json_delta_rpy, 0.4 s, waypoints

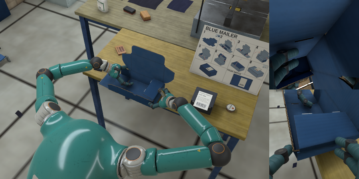R 529 -109 868, 35 70 -63, 94 -25 25, 77, tips 0 -48 146, 12 47 147, -12 46 147. L 613 101 837, 40 -77 -49, 90 24 36, 58, tips 0 38 145, 12 -36 146, -12 -37 147. Base. Camera -269 -468 1976, 55 34 -77, 52 -86 -1

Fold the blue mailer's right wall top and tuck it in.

{"right": {"position": {"x": 4.0, "y": 3.0, "z": 0.2}, "rotation": {"roll": 2.4, "pitch": -2.4, "yaw": 5.2}, "grip": 0.60, "thumb": {"thumb_x": 0.0, "thumb_y": 1.5, "thumb_z": 0.0}, "index": {"index_x": 0.0, "index_y": -1.1, "index_z": 0.3}, "middle": {"middle_x": 0.0, "middle_y": 0.5, "middle_z": -0.1}}, "left": {"position": {"x": 2.8, "y": 1.2, "z": -10.3}, "rotation": {"roll": 1.7, "pitch": -0.6, "yaw": 0.2}, "grip": 0.48, "thumb": {"thumb_x": 0.0, "thumb_y": -0.8, "thumb_z": -0.2}, "index": {"index_x": 0.0, "index_y": -6.4, "index_z": 1.7}, "middle": {"middle_x": 0.0, "middle_y": -0.5, "middle_z": -0.1}}, "base": {"forward": 0.1, "left": -0.1, "turn_left": 0.0}}
